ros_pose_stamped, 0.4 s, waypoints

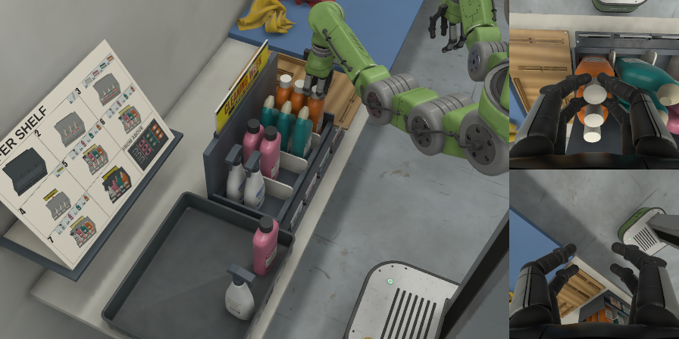R 250 -538 211, 0 0 -100, -70 71 0, 50, tips 19 -33 146, 18 33 147, -18 33 147, -18 -33 146. L 524 -197 186, 0 0 -100, 1 100 0, 7, tips 20 11 147, 18 -12 147, -18 -10 146, -18 12 146. Base. Camera 200 913 1311, 26 -55 -79, -91 -42 0
right_pose: {position: {x: 0.2500, y: -0.5383, z: 0.2109}, orientation: {x: 0.380, y: -0.925, z: 0.000, w: 0.002}}
right_gripper: {position: 0.0499}
right_thumb: {thumb_x: 0.0185, thumb_y: -0.0328, thumb_z: 0.1461}
right_index: {index_x: 0.0184, index_y: 0.0331, index_z: 0.1466}
right_middle: {middle_x: -0.0184, middle_y: 0.0332, middle_z: 0.1466}
right_ring: {ring_x: -0.0184, ring_y: -0.0331, ring_z: 0.1463}
left_pose: {position: {x: 0.5241, y: -0.1974, z: 0.1858}, orientation: {x: 0.003, y: 1.000, z: 0.002, w: 0.001}}
left_gripper: {position: 0.0066}
left_thumb: {thumb_x: 0.0199, thumb_y: 0.0111, thumb_z: 0.1466}
left_index: {index_x: 0.0184, index_y: -0.0115, index_z: 0.1465}
left_middle: {middle_x: -0.0184, middle_y: -0.0101, middle_z: 0.1456}
left_ring: {ring_x: -0.0184, ring_y: 0.0119, ring_z: 0.1462}
base: {forward: 0.0000, left: 0.0000, turn_left: 0.000}

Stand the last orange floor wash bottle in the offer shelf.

right_pose: {position: {x: 0.2501, y: -0.5384, z: 0.2109}, orientation: {x: 0.380, y: -0.925, z: 0.000, w: 0.002}}
right_gripper: {position: 0.0501}
right_thumb: {thumb_x: 0.0185, thumb_y: -0.0329, thumb_z: 0.1461}
right_index: {index_x: 0.0184, index_y: 0.0333, index_z: 0.1465}
right_middle: {middle_x: -0.0184, middle_y: 0.0334, middle_z: 0.1465}
right_ring: {ring_x: -0.0184, ring_y: -0.0332, ring_z: 0.1462}
left_pose: {position: {x: 0.5242, y: -0.1969, z: 0.1927}, orientation: {x: 0.003, y: 1.000, z: 0.002, w: 0.001}}
left_gripper: {position: 0.0626}
left_thumb: {thumb_x: 0.0186, thumb_y: 0.0387, thumb_z: 0.1460}
left_index: {index_x: 0.0184, index_y: -0.0385, index_z: 0.1462}
left_middle: {middle_x: -0.0184, middle_y: -0.0381, middle_z: 0.1461}
left_ring: {ring_x: -0.0184, ring_y: 0.0388, ring_z: 0.1461}
base: {forward: 0.0000, left: -0.0001, turn_left: 0.000}
